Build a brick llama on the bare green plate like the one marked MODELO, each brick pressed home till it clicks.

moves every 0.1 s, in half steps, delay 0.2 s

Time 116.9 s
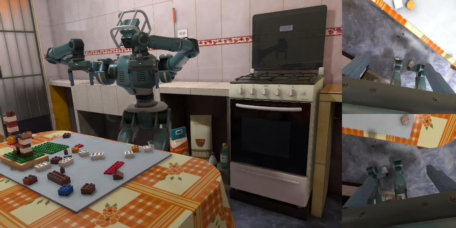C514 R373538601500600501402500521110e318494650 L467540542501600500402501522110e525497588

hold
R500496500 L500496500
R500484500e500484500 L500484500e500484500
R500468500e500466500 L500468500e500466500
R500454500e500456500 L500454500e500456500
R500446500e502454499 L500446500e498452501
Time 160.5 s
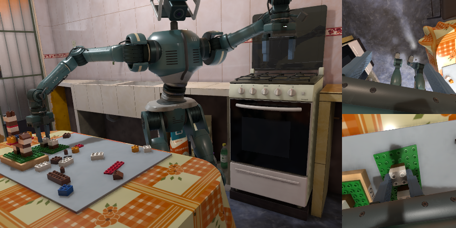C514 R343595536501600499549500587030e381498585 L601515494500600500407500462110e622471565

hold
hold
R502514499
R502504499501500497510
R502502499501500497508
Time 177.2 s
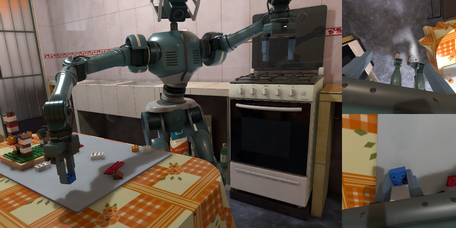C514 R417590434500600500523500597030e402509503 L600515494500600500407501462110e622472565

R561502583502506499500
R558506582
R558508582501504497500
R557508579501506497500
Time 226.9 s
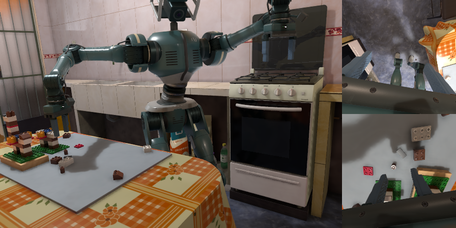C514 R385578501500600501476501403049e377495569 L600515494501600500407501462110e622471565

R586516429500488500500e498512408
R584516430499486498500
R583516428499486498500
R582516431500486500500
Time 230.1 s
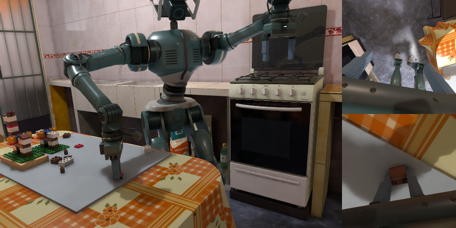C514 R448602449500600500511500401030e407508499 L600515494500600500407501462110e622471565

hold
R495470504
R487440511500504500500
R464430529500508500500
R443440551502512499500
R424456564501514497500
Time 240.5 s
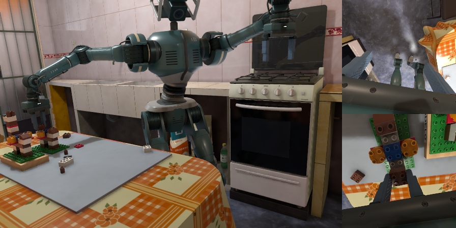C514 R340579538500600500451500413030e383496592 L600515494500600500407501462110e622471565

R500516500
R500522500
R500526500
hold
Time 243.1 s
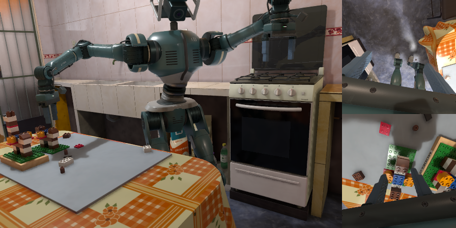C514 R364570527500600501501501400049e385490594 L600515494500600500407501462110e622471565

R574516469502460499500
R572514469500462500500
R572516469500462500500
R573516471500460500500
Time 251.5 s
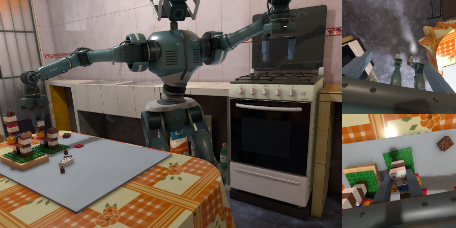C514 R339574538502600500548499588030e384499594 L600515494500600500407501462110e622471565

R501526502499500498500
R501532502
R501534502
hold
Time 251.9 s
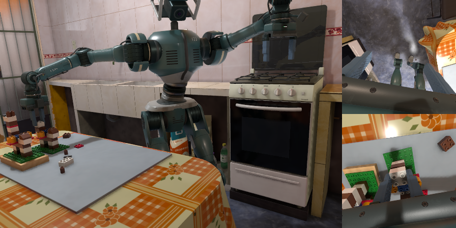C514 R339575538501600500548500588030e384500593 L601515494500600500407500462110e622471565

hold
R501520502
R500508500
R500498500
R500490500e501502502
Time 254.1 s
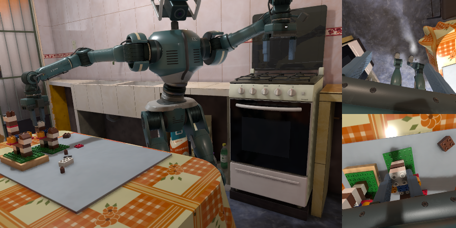C514 R339575538501600500548500588030e384500594 L601515494500600500407500462110e622471565

R498506501
R500498500
R500490500
R500488500
hold
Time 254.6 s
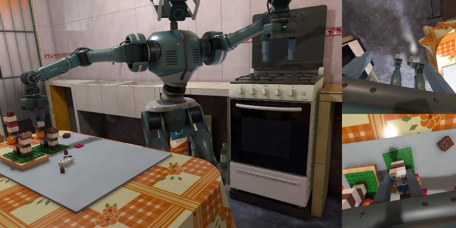C514 R339574538502600501548498588030e384499593 L600515494501600501407501462110e622471565

hold
hold
R500504500
R499506498
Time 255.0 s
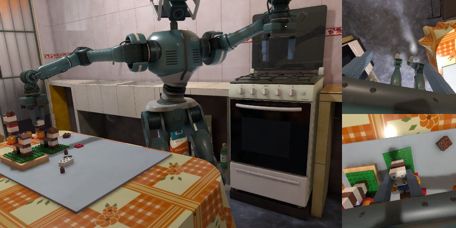C514 R339573538502600501548498588030e384498594 L600515494501600500407501462110e622471565

R497510499
R498512501
R500514500
R500516500e500516500
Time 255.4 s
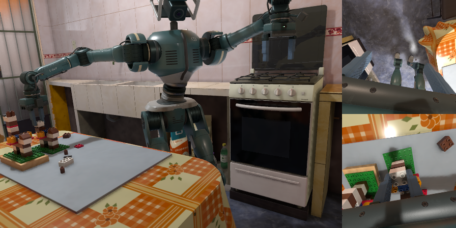C514 R339575538502600501548498588030e384499593 L600515494500600500407501462110e622471565

R502522499e499516498
R503524501
hold
hold
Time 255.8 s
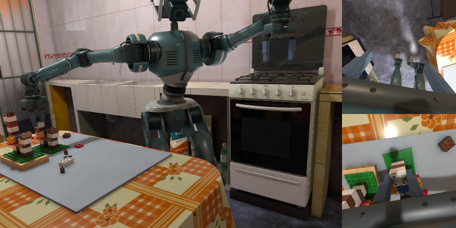C514 R339576538501600500548499588030e384500593 L601515494500600500407500462110e622471565

hold
hold
R501514502
R503504501500500500510
R503502501500500500508
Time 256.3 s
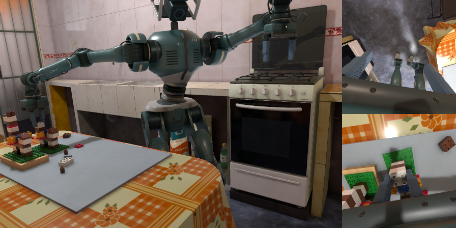C514 R339576538501600500548499588030e384500593 L601515494500600500407500462110e622471565

hold
R500498500
hold
hold
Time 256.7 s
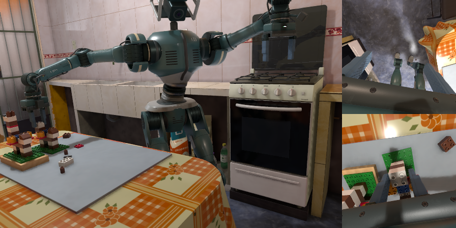C514 R339576538501600500548499588040e384500594 L600515494500600500407501462110e622471565

hold
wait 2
R502472499
R510444498500502500511
R542442496500504500500e515472526
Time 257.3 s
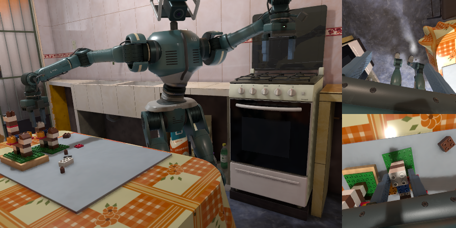C514 R339574538501600500548499588038e384499594 L600515494501600500407501462110e622471565

R570458492500504500500e518466529
R584488488500504500500e516424513
R585514488500504500500e512402491
R589528491500506500500e510414481
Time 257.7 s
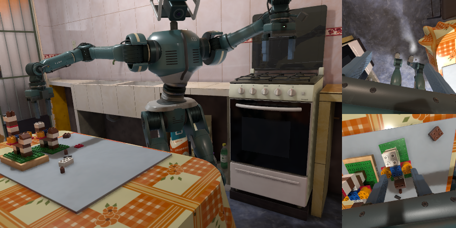C514 R352565536501600500550499586049e387488598 L600515494501600500407501462110e622471565

R596532488500506500500e506428472
R598538487497506499500e501432452
R596550488497504499500e494434425
R578566491500504500500e481464415
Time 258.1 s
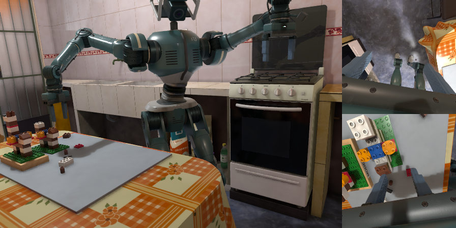C514 R372572534500600500554500584049e389471591 L600515494501600500407501462110e622471565

R555584493
R528586495499502498500
R510574498
R502546499
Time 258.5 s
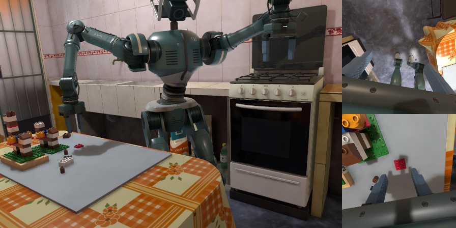C514 R384588533501600500556499583049e383470575 L600515494501600500407501462110e622471565

R502522499
hold
hold
R498498501
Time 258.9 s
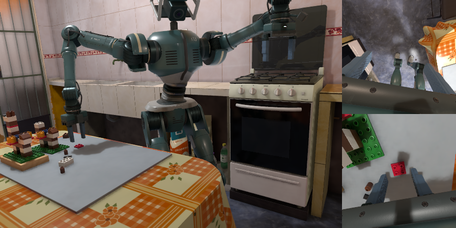C514 R385594533501600500557499583049e381474571 L600515494500600500407501462110e622471565

R498510501
R498528501500502500500
R500540500
R500542500
R500530500
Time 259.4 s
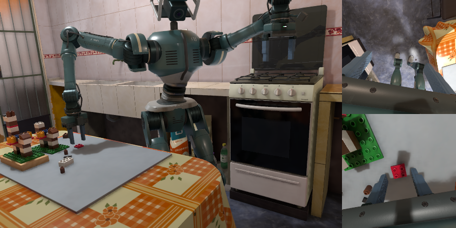C514 R385599533501600500557499582049e380477567 L600515494500600500407501462110e622471565

R500514500
hold
R500502500500502500460
R500502500500500500460
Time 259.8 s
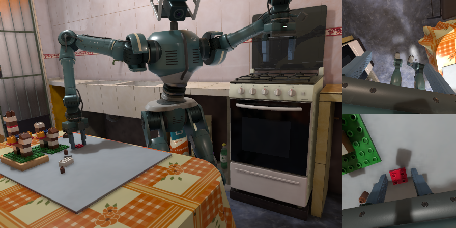C514 R384603533501600500557499582049e379480565 L600515494500600500407501462110e622471565

R500502500498500501460
R500502500500500500465e499504509
R500502500500500500500e500504504
Re500502504
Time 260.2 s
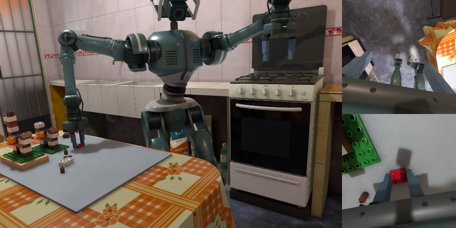C514 R385603533501600500558499582031e379480566 L600515494500600500407501462110e622471565

hold
hold
R494476502
R487450505
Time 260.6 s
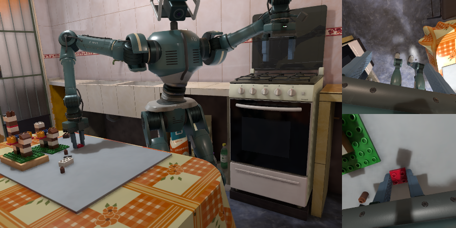C514 R385603533501600500558500582031e379480566 L600515494500600500407501462110e622471565

R472430516500498500500
R458422523500496500500e530450565
R443424529500496500500
R436430534499496498500e534464558
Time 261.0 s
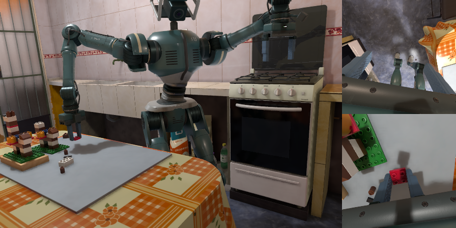C514 R379589536500600500556500583031e383470575 L600515494500600500407501462110e622471565

R433434533501494497500e529460529
R429434528502494499500e525460509
R423436522500494500500e517472506
R419442513500494500500e508496514
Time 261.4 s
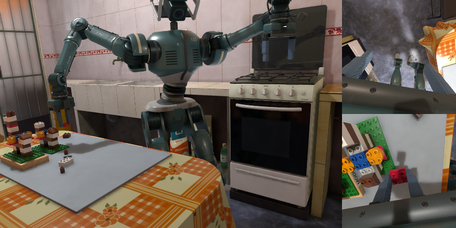C514 R364574543501600500554499584031e390462584 L600515494500600500407501462110e622471565

R415452497500494500500
R416468484500494500500
R431492473500494500500
R450514470
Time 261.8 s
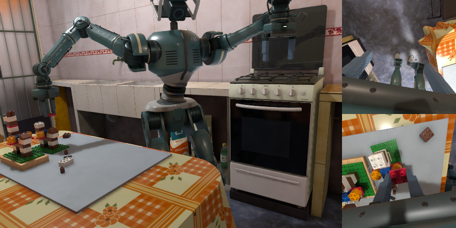C514 R347564542502600500550499587031e389464585 L600515494500600500407501462110e622471565

R470528479501498502500
R486530491
R496520495
hold
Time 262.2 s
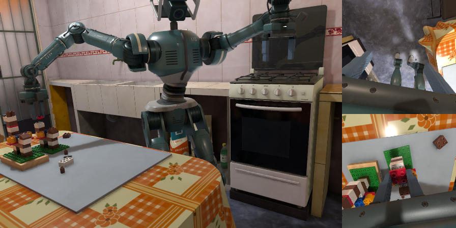C514 R339569538502600500548499588031e384470579 L600515494500600500407501462110e622471565

hold
hold
R498504501
R498510501499500503500
R500512500
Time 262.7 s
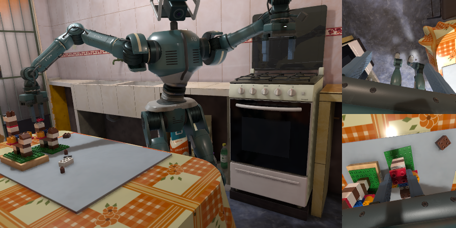C514 R339570538501600500548499588031e384471579 L600515494500600500407501462110e622471565

R502512499
R500514500
R500516500
R500524500
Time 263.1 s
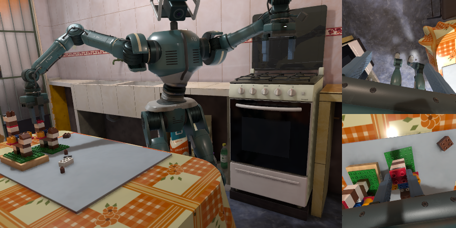C514 R339572538500600500548500588031e383472578 L601515494500600500407500462110e622471565

R502528499
R502524499
hold
hold
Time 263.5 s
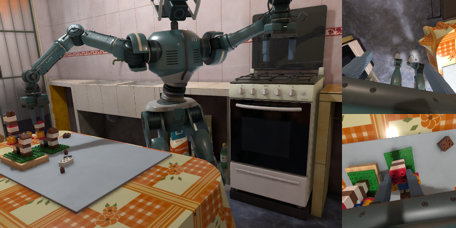C514 R339573538500600500548500588031e383473578 L601515494500600500407500462110e622471565

R502512499
R502502499500500500510
R502500499500500500508
hold
hold
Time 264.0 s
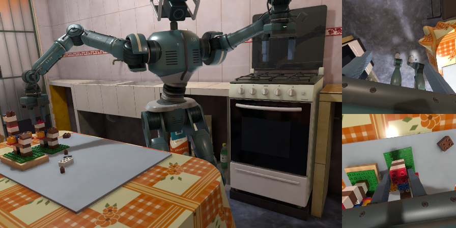C514 R339573538500600500548500588039e383472578 L600515494501600500407501462110e622471565

hold
hold
R501476502500498500500
R504452509500496500511
R511440534500488500500
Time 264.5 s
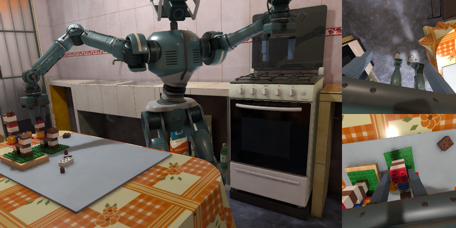C514 R339572538500600500548500588039e384471579 L600515494501600500407501462110e622471565

R522450556499480498500
R527488569500472500500e531480552
R529528573502468499500e522480523
R528556571502470499500e509482496
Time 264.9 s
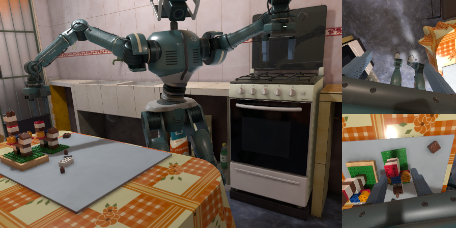C514 R342562546500600499538501592050e390464589 L600515494500600500407501462110e622471565

R527566567500472500500e499490487
R526572561500472500500e490506485
R523574558500474500500e484522493
R521578552500476500500
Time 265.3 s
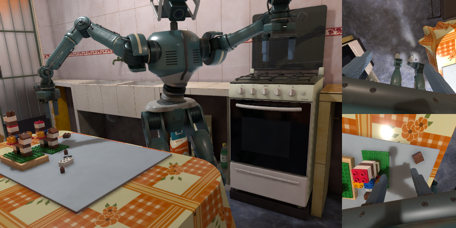C514 R348573561500600499517501599050e391463587 L600515494500600500407501462110e622471565

R517574547500480500500
R513562532502486499500
R508548520502490499500
R504526509
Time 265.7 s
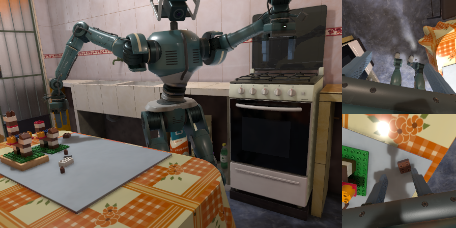C514 R352589572500600499501501600050e388472590 L600515494500600500407501462110e622471565

hold
R500500500
hold
R499502498
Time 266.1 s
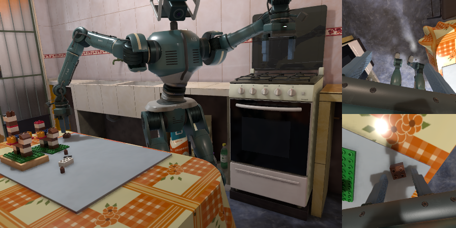C514 R353594574501600500498500600050e387474590 L600515494500600500407501462110e622471565

R501514497500496500500
R501528497500494500500
R501532497
R499528498
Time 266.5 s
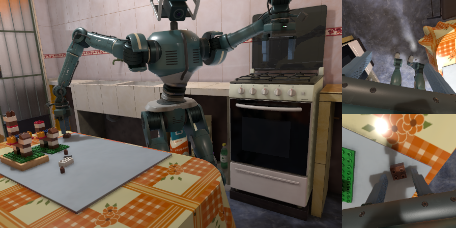C514 R353597573501600500496500600050e386476590 L600515494500600500407501462110e622471565

R500516500
R500506500
hold
R500500500500498500460
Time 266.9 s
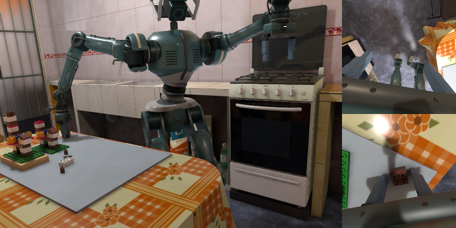C514 R353601573501600500495500600050e385480589 L600515494500600500407501462110e622471565

R500500500500498500460
R500500500500500500460
R500500500500502500464
hold
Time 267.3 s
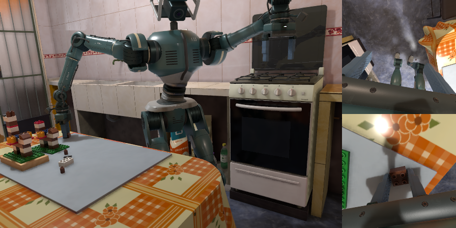C514 R353601573501600500494500600031e385480589 L600515494500600500407501462110e622471565

hold
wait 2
R499472496500502500500
R496442489500504500500
R490422476500512500500
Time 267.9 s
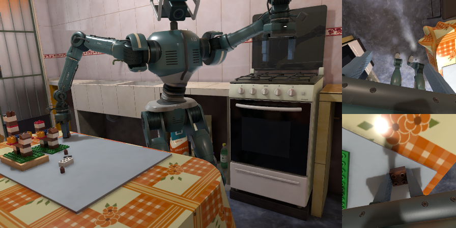C514 R353601573501600500495500600030e385478589 L600515494501600500407501462110e622471565

R484414459500520500500
R479414446500528500500
R476418440500532500500
R475422437499532498500
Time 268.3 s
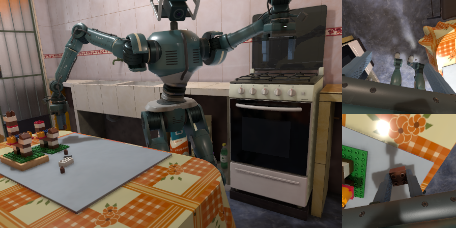C514 R351583566500600500507500600030e389465585 L600515494501600500407501462110e622471565

R471424432497532499500
R469432426498534501500
R470442424500534500500
R473470431500528500500
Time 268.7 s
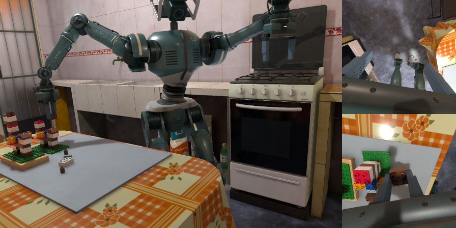C514 R345567553500600500530500595030e390457577 L600515494501600500407501462110e622471565

R478500444500520500500
R485524467500512500500
R492532486
R499522496
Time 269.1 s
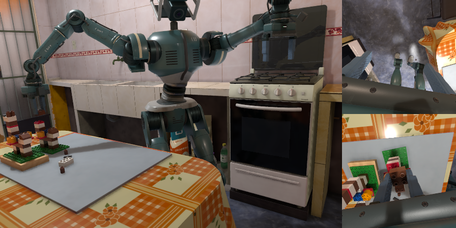C514 R340562539501600500548499588030e388459568 L600515494501600500407501462110e622471565

hold
hold
hold
R500504500498500501500
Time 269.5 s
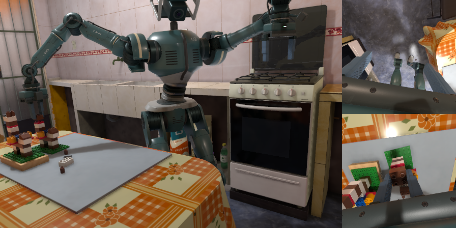C514 R339566538501600500548499587030e387461567 L600515494500600500407501462110e622471565

R500510500
R500512500498500501500
R500512500
R500514500
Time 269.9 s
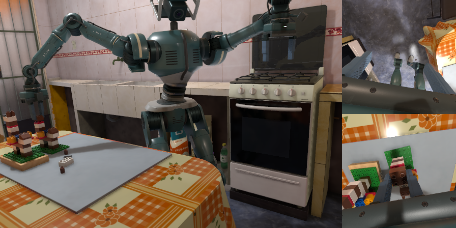C514 R339568538500600499548501587030e386461567 L600515494500600500407501462110e622471565

R500518500
R502524499
R501524497
R502524499
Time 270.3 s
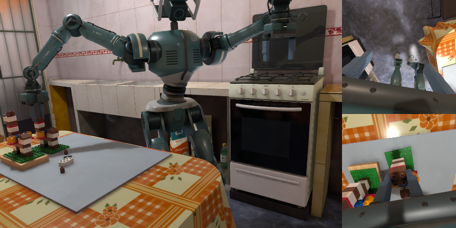C514 R339569538500600499549501587030e385463567 L601515494500600500407500462110e622471565

hold
hold
R502512499
R502504499500500500510
R502502499500500500508
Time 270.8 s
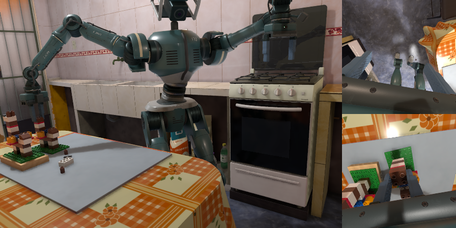C514 R339569538500600499549501587030e385463567 L601515494500600500407500462110e622471565

hold
R500498500
hold
hold
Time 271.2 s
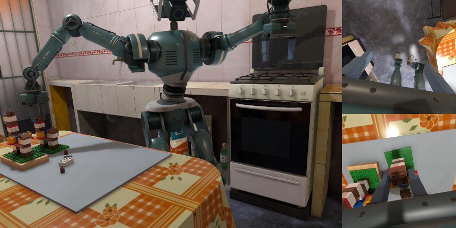C514 R339569538500600499549501587038e386462567 L600515494500600500407501462110e622471565

hold
R507474495500502500500
R515454488500506500511
R538462470500518500500
R560488450499528498500
